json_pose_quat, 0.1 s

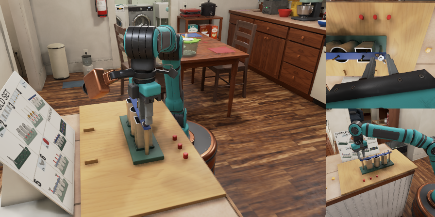R 866 -147 162, 0 0 -100, 88 48 0, 30. Base. Camera 1549 -105 537, -89 1 -45, 2 100 -1
{"arm": {"position": [0.866, -0.147, 0.162], "rotation": [0.001, -0.510, -0.860, -0.001], "gripper": 0.030}, "base": [0.000, 0.000, 0.000]}

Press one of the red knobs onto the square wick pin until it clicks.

{"arm": {"position": [0.864, -0.132, 0.185], "rotation": [-0.026, -0.468, -0.883, 0.013]}}
